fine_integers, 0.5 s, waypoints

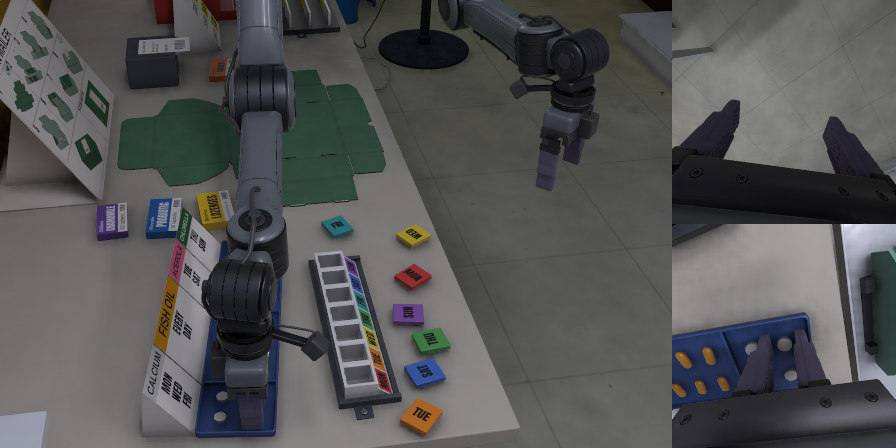R 383 -678 819, 0 0 -100, 63 -78 0, 25. L 492 -16 905, 0 0 -100, 0 100 0, 94. Base. Camera 925 -1210 1669, -49 64 -59, 80 61 0
38287,-67796,81911,-29596,-10448,-46,2545,49239,-1634,90528,0,31411,1,9400,0,0,0

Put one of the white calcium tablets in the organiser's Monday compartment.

38294,-67799,81720,-29630,-10465,-49,1345,49243,-1652,90522,1,31413,1,9400,1,-8,1
